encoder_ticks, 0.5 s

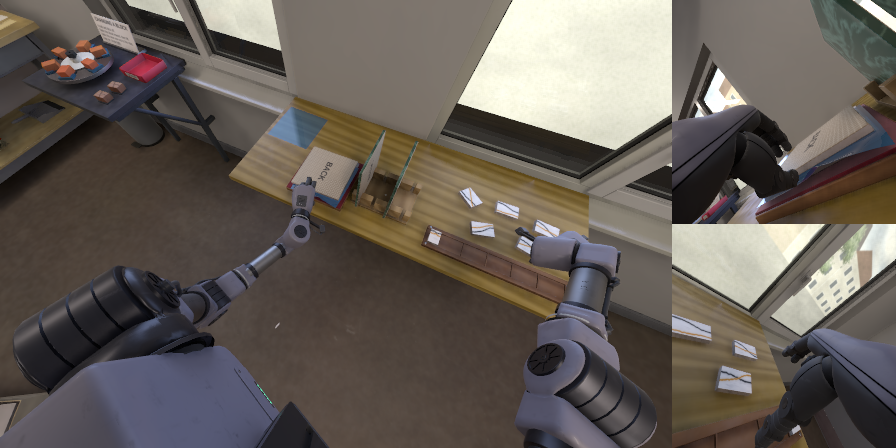R joints 70 3 8 137 33 -136, 806 -288 150, 24 -27 -93, 88 -34 32, 96, tips 15 -12 123, 26 105 124, 5 106 125, -16 106 122, -40 102 103. L joints -9 17 77 -95 -36 115, 498 447 61, 56 49 -66, -57 -35 -74, 27, tips 15 -26 124, 22 -68 126, 5 -68 125, -11 -40 66, -27 -38 59. Torso joints 526. Base. Camera 204 42 797, 31 29 -91, 68 -73 0
2842,2084,2141,3605,2419,504,96,15,-12,123,26,105,124,5,106,125,-16,106,122,-40,102,103,1951,2236,2924,971,1635,3358,27,15,-26,124,22,-68,126,5,-68,125,-11,-40,66,-27,-38,59,526,0,0,2048

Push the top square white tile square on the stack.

2841,2084,2142,3605,2419,504,96,15,-12,123,26,105,124,5,106,125,-16,106,122,-40,102,103,1945,2247,2985,1188,1696,3150,53,15,-12,124,24,-82,125,5,-82,125,-11,-40,66,-27,-38,60,526,0,0,2048
